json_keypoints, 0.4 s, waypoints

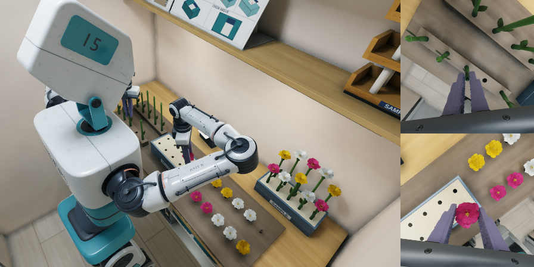R 369 -111 181, 12 -13 -98, -74 -67 0, 44. L 359 351 126, 0 0 -100, 67 -74 0, 11. Base. Camera -105 -582 945, 55 49 -68, 72 -69 9
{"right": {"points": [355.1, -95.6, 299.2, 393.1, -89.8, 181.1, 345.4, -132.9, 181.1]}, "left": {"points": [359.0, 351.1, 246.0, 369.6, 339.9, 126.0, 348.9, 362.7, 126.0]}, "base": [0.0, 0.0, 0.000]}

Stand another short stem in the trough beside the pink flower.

{"right": {"points": [355.7, -96.8, 285.3, 390.2, -93.8, 167.1, 349.1, -130.9, 167.1]}, "left": {"points": [358.8, 351.3, 246.0, 368.2, 341.5, 126.0, 350.0, 361.4, 126.0]}, "base": [-0.3, 0.0, 0.000]}
